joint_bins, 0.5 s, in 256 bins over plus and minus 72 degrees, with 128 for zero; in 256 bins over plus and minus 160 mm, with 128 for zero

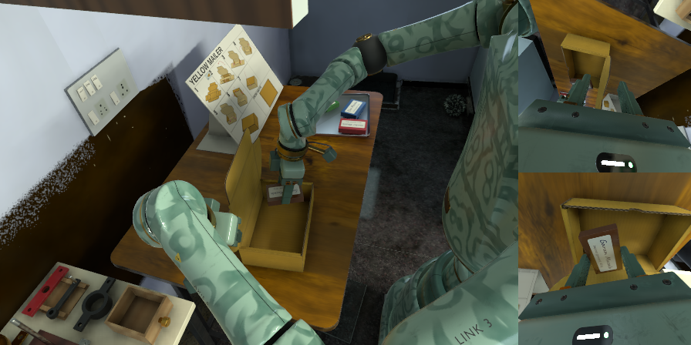R joints 74 13 -83 88 88 -100 81, 502 -2 110, 19 7 -98, -40 92 -1, 55. L joints 64 43 -45 87 120 -108 -15, 547 223 216, 6 -47 -88, 99 11 0, 50. Torso joints 319. Base. Camera 295 527 730, 32 -64 -70, -93 -33 -13

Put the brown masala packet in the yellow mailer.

125 100 124 96 119 132 153 124 128 128 128 128 128 128 128 116 128 128 128 128
